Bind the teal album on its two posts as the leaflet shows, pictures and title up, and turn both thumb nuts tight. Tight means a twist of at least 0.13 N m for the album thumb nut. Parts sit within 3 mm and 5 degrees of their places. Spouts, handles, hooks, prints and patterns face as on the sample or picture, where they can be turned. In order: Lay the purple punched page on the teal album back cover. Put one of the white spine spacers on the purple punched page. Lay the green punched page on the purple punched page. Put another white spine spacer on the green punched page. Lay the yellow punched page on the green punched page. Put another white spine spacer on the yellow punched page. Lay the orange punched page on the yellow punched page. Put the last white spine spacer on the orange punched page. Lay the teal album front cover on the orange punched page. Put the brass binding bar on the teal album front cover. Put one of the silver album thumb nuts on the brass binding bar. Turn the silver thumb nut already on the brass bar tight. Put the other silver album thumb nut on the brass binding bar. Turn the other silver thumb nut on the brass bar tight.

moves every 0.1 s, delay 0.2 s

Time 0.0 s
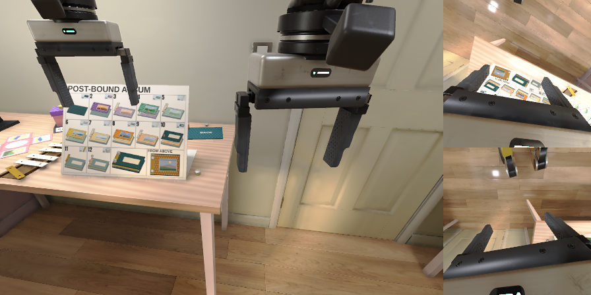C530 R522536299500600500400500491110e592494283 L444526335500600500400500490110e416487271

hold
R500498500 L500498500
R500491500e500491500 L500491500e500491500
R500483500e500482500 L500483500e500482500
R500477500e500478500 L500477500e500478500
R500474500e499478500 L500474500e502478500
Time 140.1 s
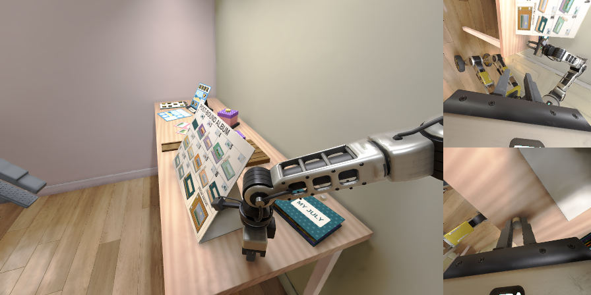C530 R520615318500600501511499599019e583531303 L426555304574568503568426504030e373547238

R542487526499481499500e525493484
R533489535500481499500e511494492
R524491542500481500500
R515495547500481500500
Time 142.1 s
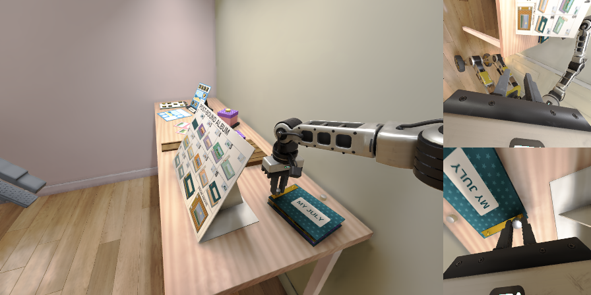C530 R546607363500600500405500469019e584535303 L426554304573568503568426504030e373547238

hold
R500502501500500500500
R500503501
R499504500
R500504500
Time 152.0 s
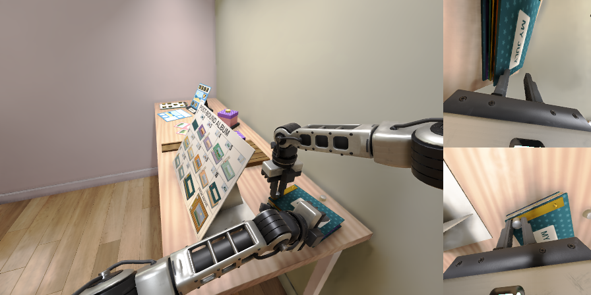C530 R546610363500600500598500520018e582533304 L568606333578546542541411521030e460585279

R500500500500555500500
R500500500500555500500
R500500500500556500500
R500500500500556500500
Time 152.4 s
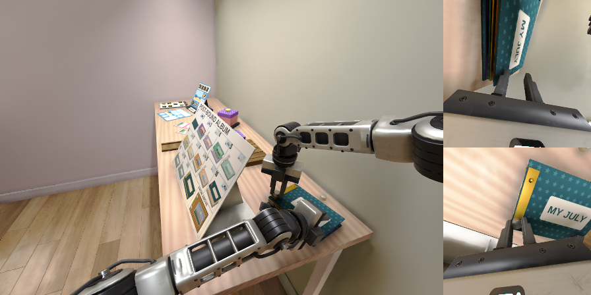C530 R546610363500600500581500442018e581531304 L568606333578546542541411521030e460585279

R500500500500555500500e495493502
R500500500500555500500
R500500500500555500500
R500500500500555500500
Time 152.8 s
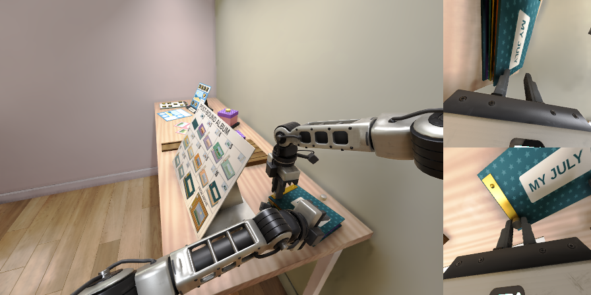C530 R546610363500600500511500401018e580530304 L568606333578546542541411522030e460585279

R500500500500552500500
R500500500500532500500
R500500500500512500500
hold
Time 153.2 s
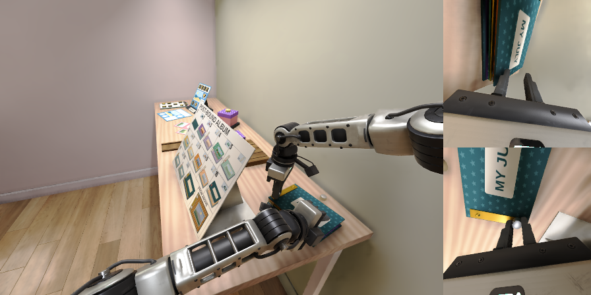C530 R546610363500600501436500423018e579528305 L568606333578546542541411522030e460585279

hold
R500500500500496500511
R500500500500490500500
R501500500500475500500
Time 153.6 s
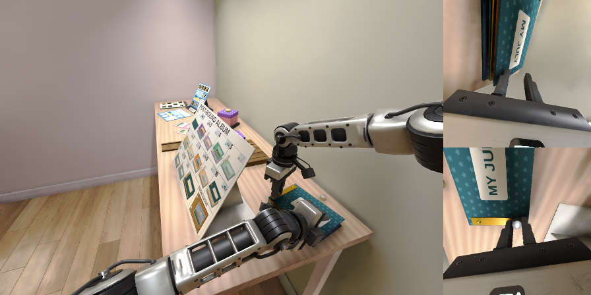C530 R546610363500600500428500430018e579527305 L568606333578546542541411522030e460585279

R501500500500460500500
R500500501500451500500
R500500500500447499500
R500500500500445499500
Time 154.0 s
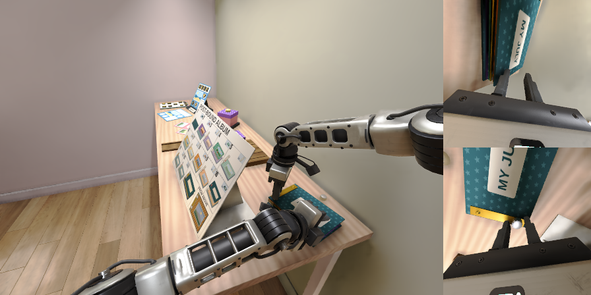C530 R546610363500600501457500410029e580528304 L568606333578546542541411522030e460585279

R500500500499445500500
R501500501499445500500
R500501501500444500500
R500501500500444500500e501502500
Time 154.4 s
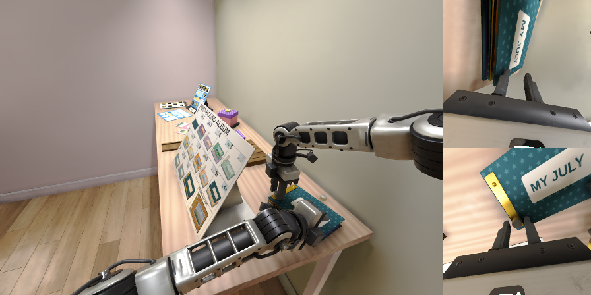C530 R546609363500600500536500407029e581531304 L568606333578546542541411522030e460585279

R500500500500445500500
R500500500500445500500
R500501500500445500500
R500501500500445501500
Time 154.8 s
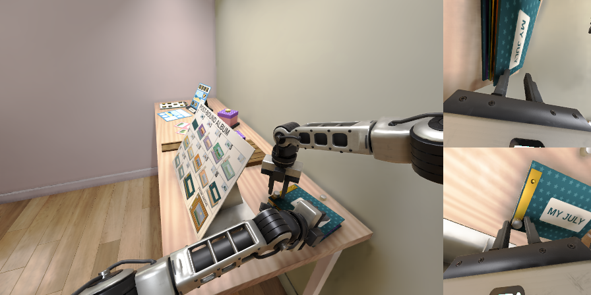C530 R546610363501600500593500464029e581532304 L568607333578546542541411522030e460585279

R500500501500444500500
R501500500500444500500
R500500500499445500500e500500499
R500500500499445500500
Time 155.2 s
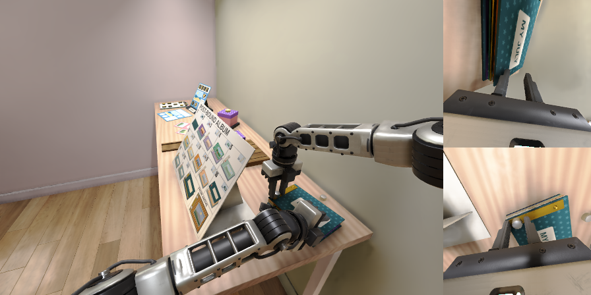C530 R546610363500600501590500544029e582534304 L568606333578546542541411522030e460585279

R499500501500444500500
R501501500500445500500
R501500500500445500500
R500500500500445500500
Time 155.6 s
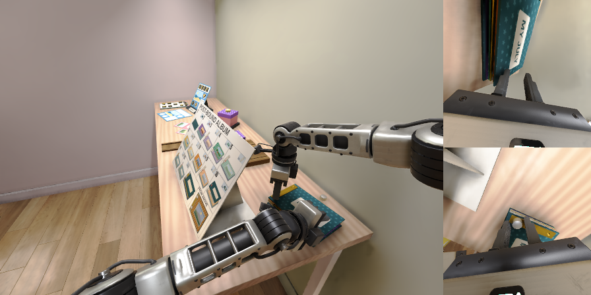C530 R546610363500600500527500596029e582535304 L568606333578546542540411522030e460585279

R500500500500444500500
R500501500499444500500
R500501501499445500500e500501501
R500500501500445500500
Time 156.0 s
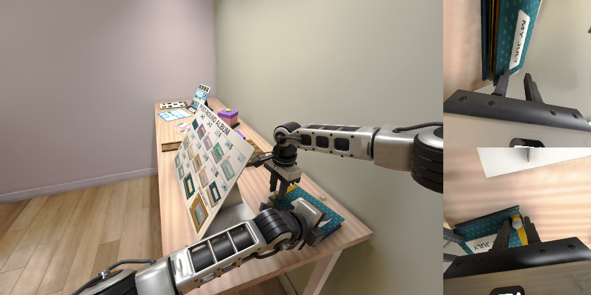C530 R546610363500600501448500585029e583536304 L568606333578546542541411522030e460585279

R500500500500445500500
R500501500500444500500
R500500500500448500500
R500500500500468500500
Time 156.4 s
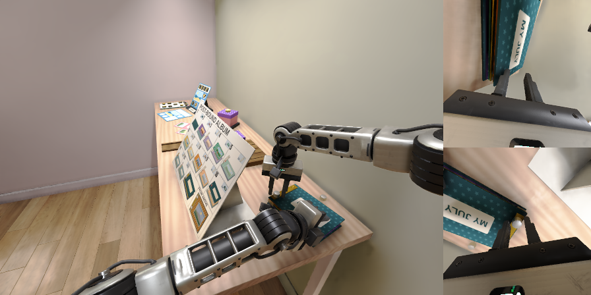C530 R546610363500600500402500519029e583537304 L568606333578546542541411522030e460585279

R500501500499492500471
R500501500500521500500
R500500500500544500500e499495501
R500500500500554500500
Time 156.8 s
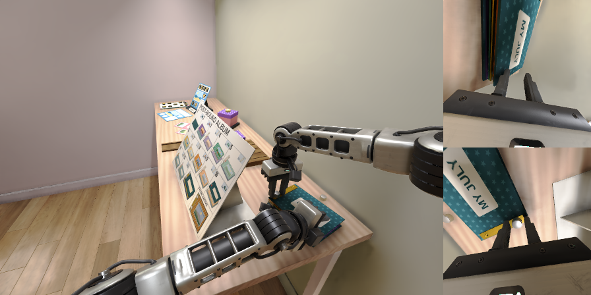C530 R546610363500600500404500472020e583538304 L568606333578546542541411522030e460585279

R500500500500555500500
R500500501500555500500
R500500501500555500500
R500500501500555500500
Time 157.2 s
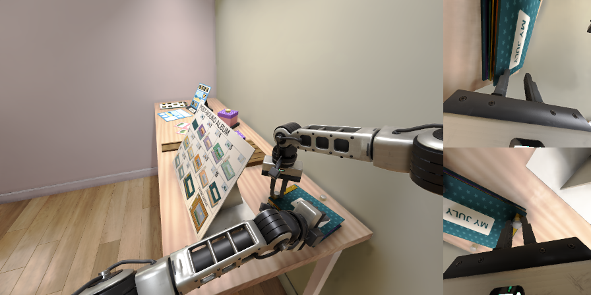C530 R546610363500600500410500543019e583537304 L568607332578546542541411522030e460585278

R500500501500556500500
R500500501500556500500e498494501 Le500500501
R500500501500555500500
R500500500500555500500
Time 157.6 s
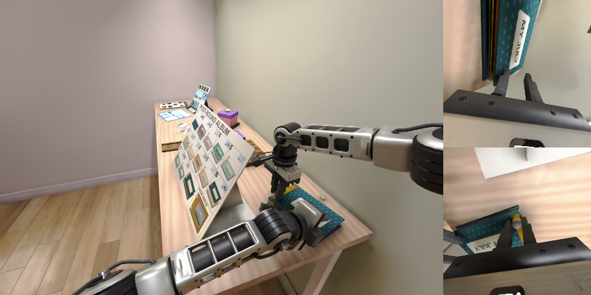C530 R546610363500600500470500595019e583537304 L568607333578546542541411521030e460585279

R500500500500555500500
R500500500500555500500
R500500501500555500500
R500500501500556499500
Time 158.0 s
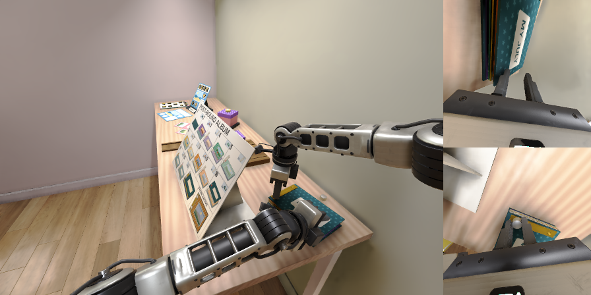C530 R546610363500600500550500587019e583535304 L568606333578546542541411521030e460585279

R500500501500556499500
R500500500500555500500e497493501
R500500500500555500500
R500500500500555500500
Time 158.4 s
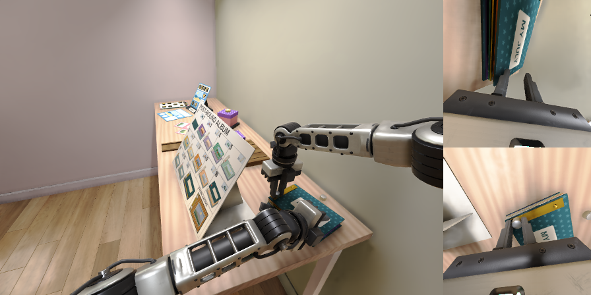C530 R546610363500600500598500521019e582534304 L568606333578546542541411521030e460585279

R500500500500555500500
R500500500500555500500
R500500500500556500500
R500500500500556500500
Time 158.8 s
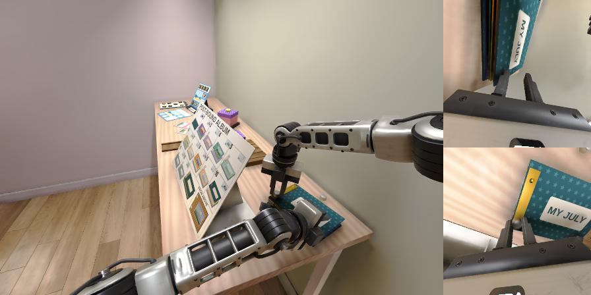C530 R546610363500600500582500443019e581531304 L568606333578546542541411521030e460585279

R500500500500555500500
R500500500500555500500
R500500500500555500500
R500500500500555500500e495492501
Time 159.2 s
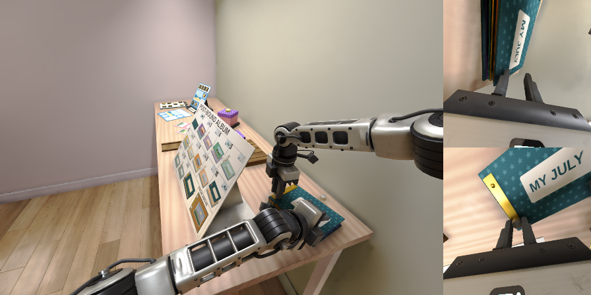C530 R546610363500600501513501401019e581530304 L568606333578546542541411521030e460585279

R500500500500552500500
R500500500500533500500
hold
hold
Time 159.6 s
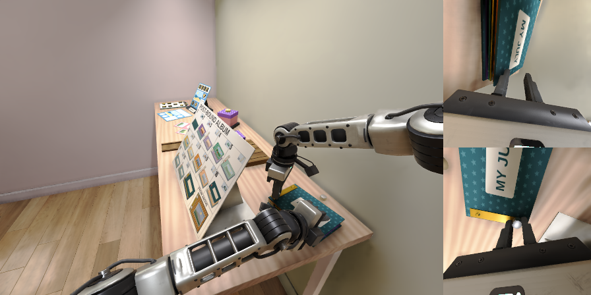C530 R546610363500600500437500422019e579528305 L568606333578546542541411522030e460585279

hold
R500500500500497500510
R501500500500491500500
R501500500500475500500
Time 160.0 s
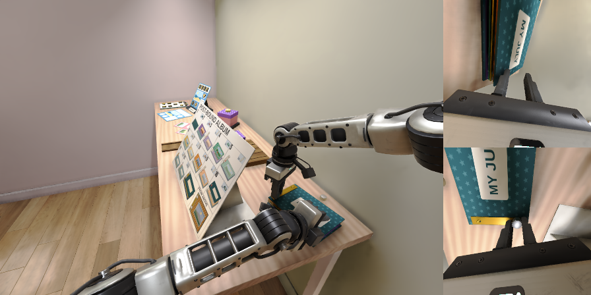C530 R546610363500600500430500429019e579527305 L568606333578546542541411522030e460585279

R500501500499460500500
R500501501500451500500
R500500501500447500500
R500500500500445500500
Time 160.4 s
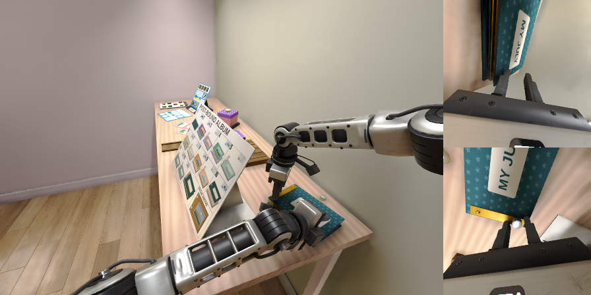C530 R546610363500600500458500409029e579529305 L568606333578546542541411521030e460585279

R500500500500445500500
R501501500500445500500
R500501500500445500500
R500500500500445500500
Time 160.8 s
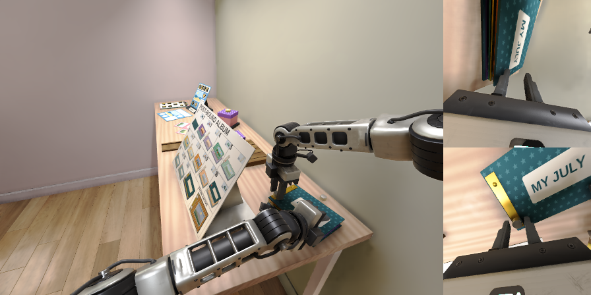C530 R546610363500600500537500407029e581531304 L568606333578546542541411522030e460585279

R500500500500445500500
R500500501500445500500e500501500
R500501500500445500500
R500500501500444500500
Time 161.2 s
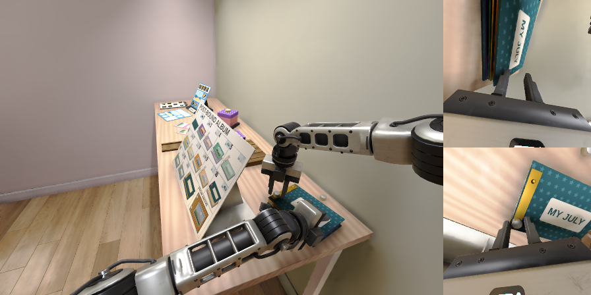C530 R546610363500600500593500464029e582533304 L568606333578546542541411521030e460585279

R501501500500444500500
R501500500500445500500
R500500500500445500500
R500500500500445500500
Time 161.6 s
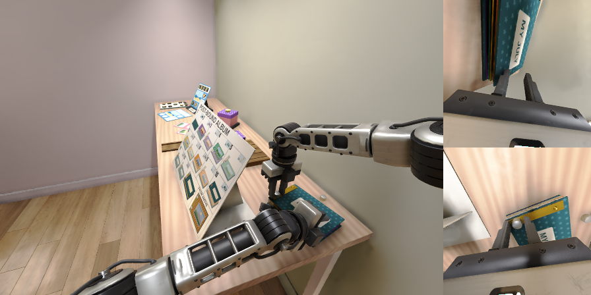C530 R546610363500600500589500545029e582534304 L568607333578546542541411522030e460585279

R500500500499445500500
R500501500499445500500e499499499
R499501501500445500500
R500500501500445500500
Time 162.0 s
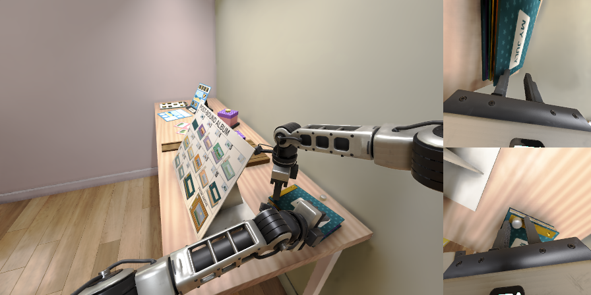C530 R546610363500600500527500596029e583536304 L568607333578546542541411521030e460585279

R501500500500445500500
R501500500500445500500
R500500500499444500500
R500501500499444500500
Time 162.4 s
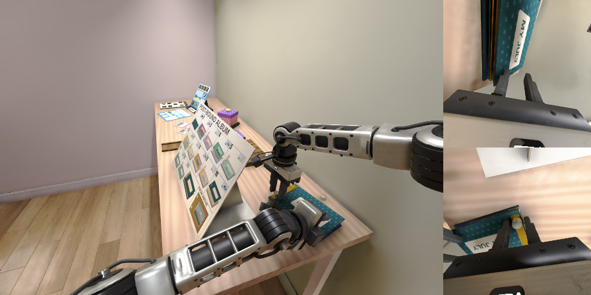C530 R546610363500600500448500585029e583536304 L568606333578546542541411522030e460585279

R500501500500445500500
R500500500500445500500
R500500500500449500500
R500500501500468500500
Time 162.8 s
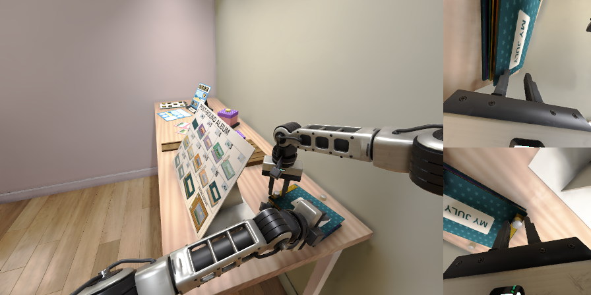C530 R546610363500600500402500519029e583537304 L568606333578546542541411522030e460585279

R500501500500492500471e499497501
R500500500500521500500
R500500500500544500500
R500500500500554500500
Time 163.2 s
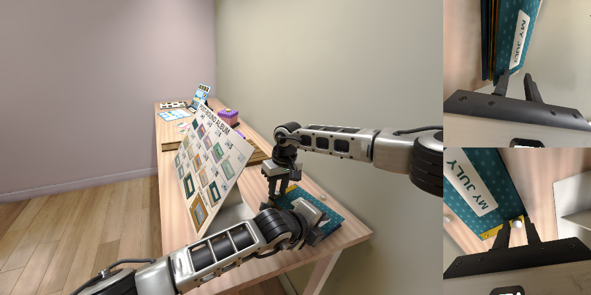C530 R546610363500600500404500472023e583538304 L568606333578546542541411522030e460585279

R500500500500555500500
R500500500500555500500
R500500500500555500500
R500500500500555500500e498495501 Le500500499
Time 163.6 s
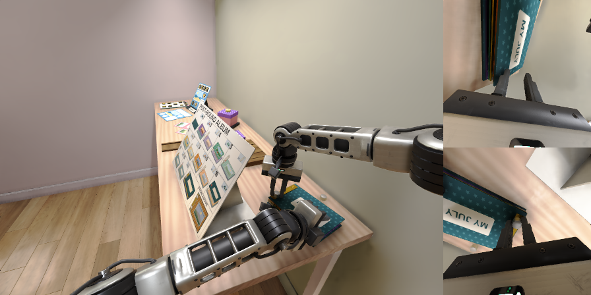C530 R546610363500600500410500543019e583537304 L568606333578546542541411522030e460585279

R500500500500555500500
R500500501500556500500
R500500501500556500500
R500500501500555500500
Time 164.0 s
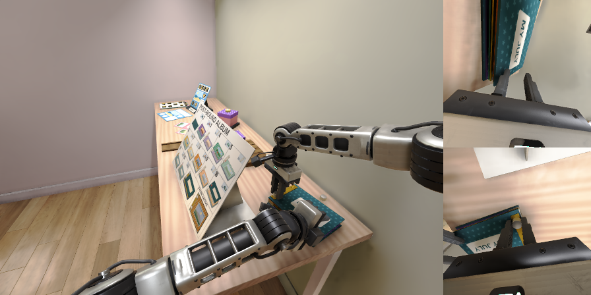C530 R546610363500600500470500595019e583536304 L568606333578546542541411522030e460585278

R500500501500555500500
R500500501500555500500
R500500501500555500500e498494500
R500500501500555500500
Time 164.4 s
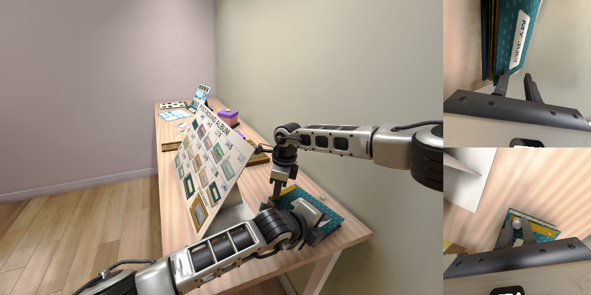C530 R546610363500600500551500586019e582535304 L568606333578546542541411521030e460585279

R500500501500556499500
R500500501500556499500
R500500501500555500500
R500500500500555499500
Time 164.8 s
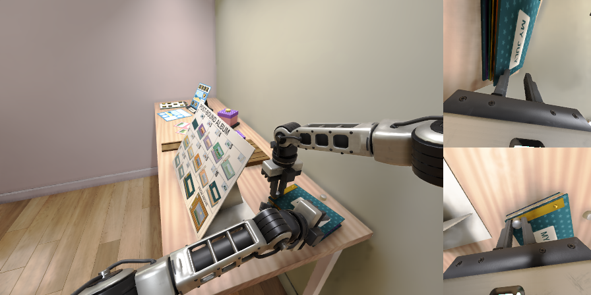C530 R546610363500600500598500521019e582533304 L568606333578546542541411521030e460585279

R500500500500555499500
R500500500500555500500
R500500500500555500500e497494501
R500500500500555499500
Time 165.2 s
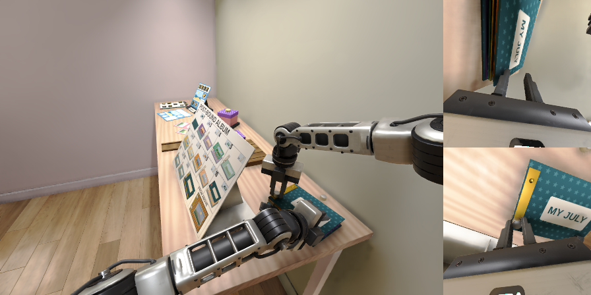C530 R546610363500600500582500442019e581532304 L568606333578546542541411521030e460585279

R500500500500556500500
R500500500500556500500
R500500500500555500500
R500500500500555500500
